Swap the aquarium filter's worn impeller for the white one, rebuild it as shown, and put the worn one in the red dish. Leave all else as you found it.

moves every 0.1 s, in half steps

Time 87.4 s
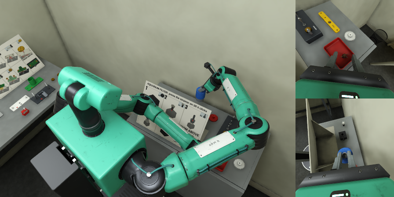C551 R556755465457584533561500579018e581688355 L574798377565576505509500400047e472749440

L489404516501506502500e510452540
L486400525500506503503e505452546
L481402529500508503500
L477406537501508502500
L475410543500508503500
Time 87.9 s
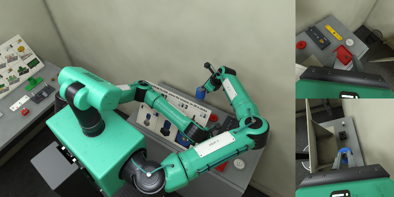C551 R556755465457584533561500579018e581688355 L570772384564577502502501400050e473736453

L472416553500508503500
L466422562500506503500
L461432569500506503500
L459442573501508502500
L457448579500506500500
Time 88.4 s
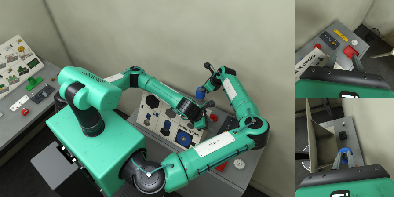C551 R556755465457584533561500579018e581688355 L561753402562578497494501400050e463726470

L455456583498506501500
L453464585500506503500e432472563
L453468587500506503500
L453474587500506503500
L451480589501506502500
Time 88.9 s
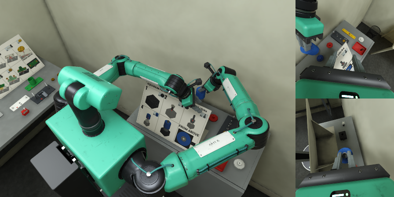C551 R556755465457584533561500579018e581688355 L548743426561579494489501401050e444719486

L451484589501504502500
L451488589498504501500
L449494590498506501500
L449500590501506502500
L451504589501506502500
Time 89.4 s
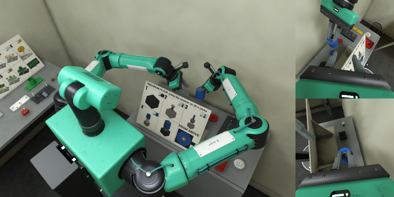C551 R556755465457584533561500579018e581688355 L535741451559580491484501401050e420717496

L451508589500504503500
L451512589498504501500e427494512
L451518589500506500500
L451524586501506502500
L454530582500506503500
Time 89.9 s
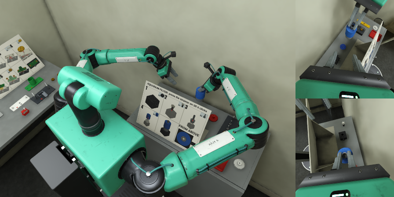C551 R556755465457584533561500579018e581688355 L522746476558581488479501402050e399717498

L455536581500506503500
L457544579501506502500
L459554573501506502500
L463564565501508502500
L467574557501508502500
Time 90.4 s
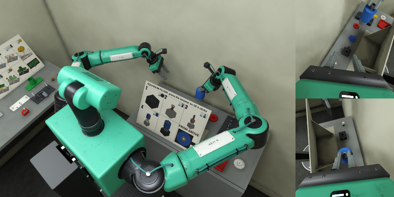C551 R556755465457584533561500579018e581688355 L510760498555582484472500404050e387721497

L472582546500508503500
L478588534500508503500
L485594524501508502500
L489596516502506503500
L493594508502506503500
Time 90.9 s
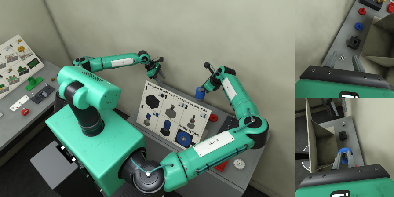C551 R556755465457584533561500579018e581688355 L505786507552583480465500406050e386730494

L496578501501506502500e521526492
L496554501501504502500
L497526500
L498508497
hold
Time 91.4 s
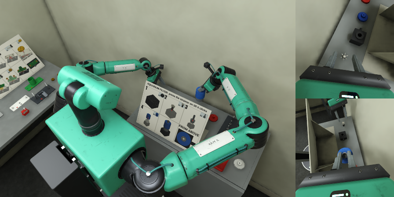C551 R556755465457584533561500579018e581688355 L504800508550584479462500408050e388734492

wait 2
L500498497
L502498496
hold
L500496497
hold
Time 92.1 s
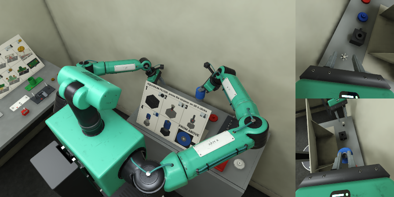C551 R556755465457584533561500579018e581688355 L504799507550584479462500408050e389734492

hold
L500504497500494500500
L500512497500486500500
L499520496500480500500
L499526496502476499500
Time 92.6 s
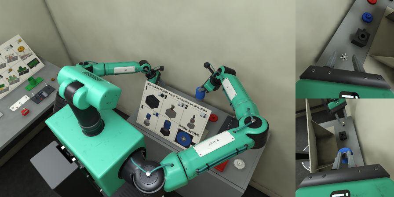C551 R556755465457584533561500579018e581688355 L505803507552584485473500404050e388735492

L499530496502482499500
L499530496500490500500
L500522497
L499512498
hold
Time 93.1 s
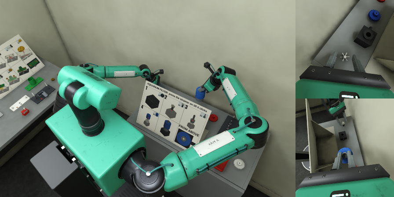C551 R556755465457584533561500579018e581688355 L505809507554584489480500402050e388738491

hold
L500498497500500500460
L500498497500500500460
L499498498500500500462
hold
L499496498
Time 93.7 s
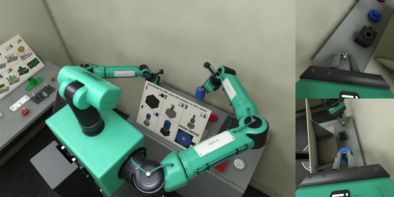C551 R556755465457584533561500579018e581688355 L505810507554584488480499402028e388738491

L500486497
L500474497
L502456493500502500500
L507444490500508500500
L519446479500518500500
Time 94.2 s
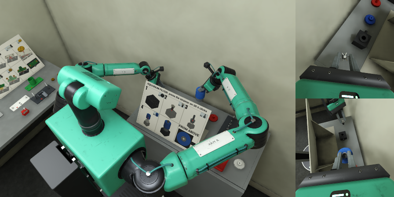C551 R556755465457584533561500579018e581688355 L505801506553584487477500403028e387735492

L529458469500526500500
L537466460500532500500
L540474453500534500500
L540480450500536500500
L537488450500536500500
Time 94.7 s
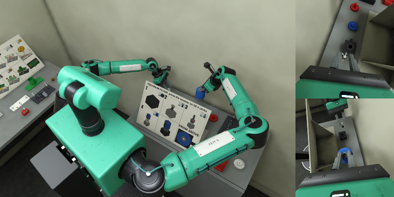C551 R556755465457584533561500579018e581688355 L515793496547584472449500414028e398734493

L534494455500534500500
L529500459500530500500
L519502469500522500500
L509502481500514500500
L503500490500508500500
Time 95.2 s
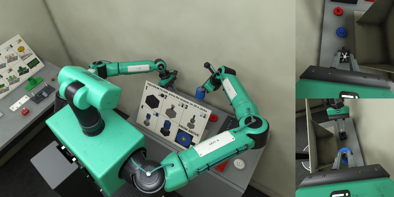C551 R556755465457584533561500579018e581688355 L522793486539584461430500429028e409735492

L500498497
hold
hold
L500502497
L499510496
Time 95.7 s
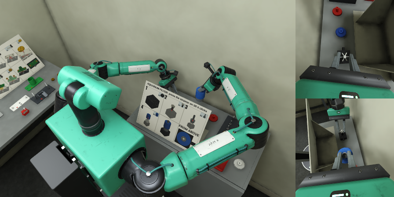C551 R556755465457584533561500579018e581688355 L522794486538584461429500430028e410735491

L499520496
L499528496
L499532496
L499532498
L499524498
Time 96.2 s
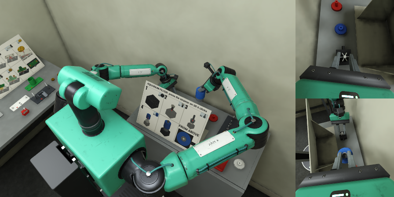C551 R556755465457584533561500579018e581688355 L523802486538584461429500430028e411739490

L499514498
hold
hold
L499498498
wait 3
L499496498500500500518
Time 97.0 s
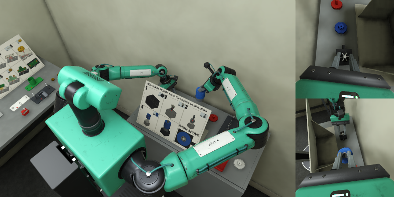C551 R556755465457584533561500579018e581688355 L523804486538584461429500430028e411740489

hold
hold
hold
R492500503 L497494500
R480504513498500501500 L492484503
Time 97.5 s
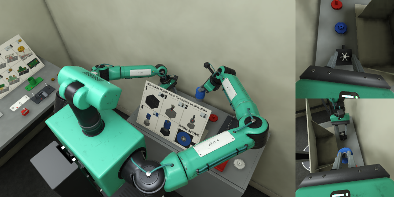C551 R555755466457584533561500579018e581688356 L522803486538584461429500430046e411739489

R460514527497500502500 L484474509499498498500
R438522544495500504500 L475470516498494497500
R423528557494500505500 L469478515497486492500
R418532561492500506500 L466494511494478489500
R420536560492500509500 L465508506493476488500
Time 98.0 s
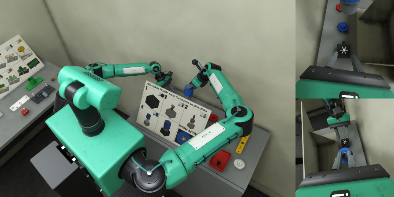C551 R539762478453584528561508579018e572694372 L516798490546580463437501423046e400738491

R424540562492500509500 L466514505492474486500
R435542553492500506500 L468516504492472486500
R447546542494502505500 L466516505492470486500
R466542525 L465516503492470486500
R486530508 L467514502492472486500
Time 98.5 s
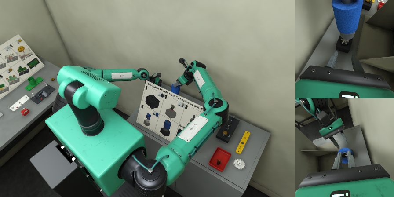C551 R522775492448583522560517578018e556705389 L506803492565570472460501408046e381742487

R499516498500500500500 L474512502493478488500
L483506500497486492500
L490504500498492497500
L496500498499496498500
hold
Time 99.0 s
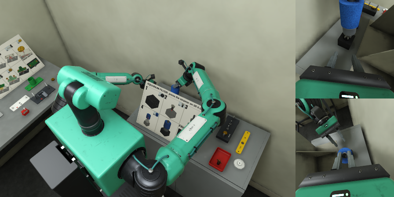C551 R522777492448583522560517578018e555706390 L502805492573565479472500404046e374743485

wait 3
L500498497
R502498496
L502498496
hold
L500498497
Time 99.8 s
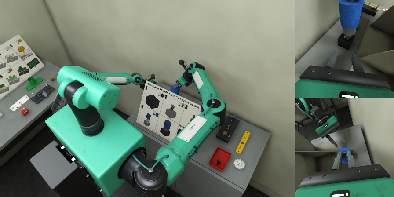C551 R522777492448583522560517578018e555706390 L502805492573565479472500404046e374744485

hold
hold
R500510497
R503522498
R502526499
R502522499
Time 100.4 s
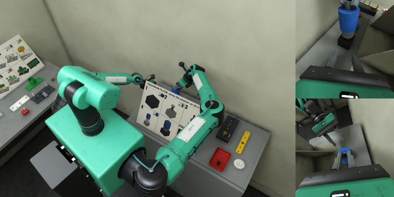C551 R523782493448583522560517578018e554709391 L502805492573565479472500404046e374744485

R502514499
R503508498
R498504494e494502505
R494500489502500499500e500496500 Le505498504
R492498486506500495500e513492490
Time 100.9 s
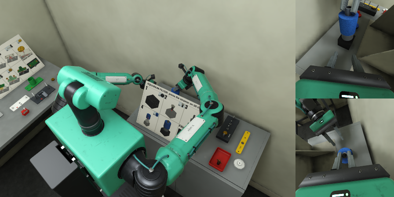C551 R522784492449583523560516578018e554710391 L502805492573565479472500404046e374743485

R491498484513500490500
R489500481518500487500 L499498496
R487502480518500487500
R492504486511500492500
R497508492
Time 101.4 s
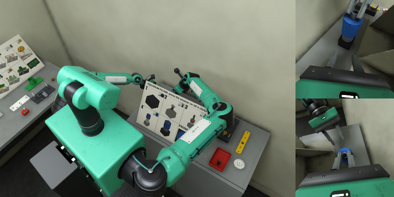C551 R520785489457584534561499579018e561705384 L502805492573565479472500404046e374743485

hold
hold
R499498496
R499492496
hold
R500492497
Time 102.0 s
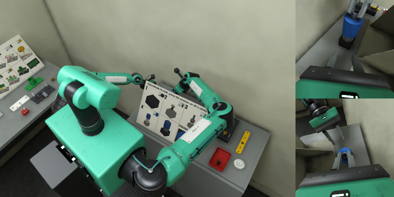C551 R520785489457584533561500579018e561705384 L502805492573565479472500404046e374743485

hold
hold
hold
R500498497
R500500497500500500527
R499500496
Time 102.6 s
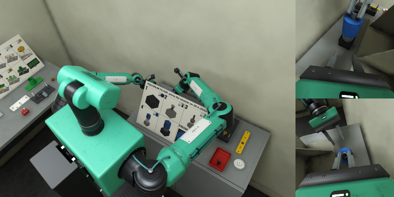C551 R520785489457584533561500579021e561705384 L502805492573565479472500404046e374743485

R499498496
hold
R500498497 L500498497500500500534
R500488497 L496492501
R501474494 L489486506
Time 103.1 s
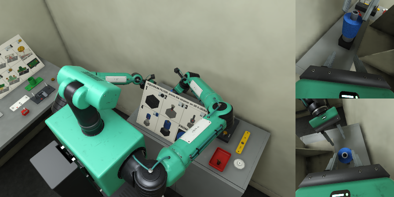C551 R520784489457584533561500579045e561705384 L502805492573565478472500404069e374743485

R509456488 L481476511
R521444482 L472468516
R542444469 L470464517
R561450458500498500535 L472468516
R569456452e537476453 L480474513
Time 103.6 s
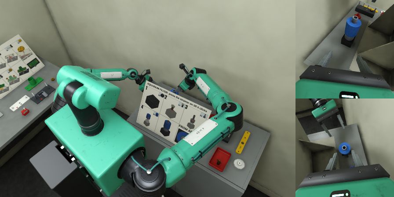C551 R529771483457584533561499579055e569697376 L495798497573565479472500404080e367737486

R567460453500500500500 L488482507
R551470465
R531480477 L497496500
R513490488
R504496495
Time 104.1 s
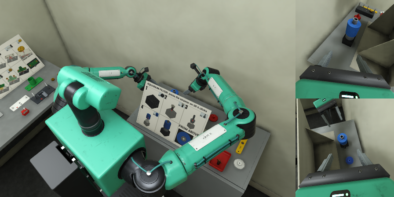C551 R541765475457584533561499579080e575692367 L493796499573565479472500404080e365736486

hold
hold
hold
hold
hold
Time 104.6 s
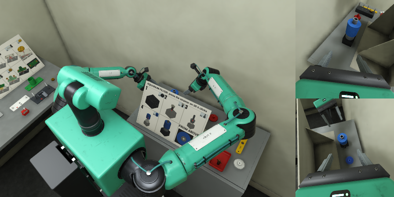C551 R541765475457584533561500579080e575692367 L493796499573565479472500404080e365736486

hold
hold
hold
hold
hold
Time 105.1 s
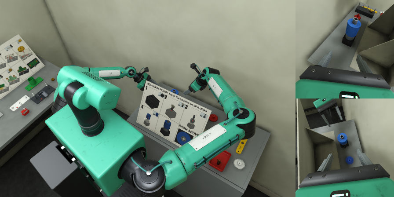C551 R541765475457584533561500579080e575692367 L493796499573565479472500404080e365736486

done
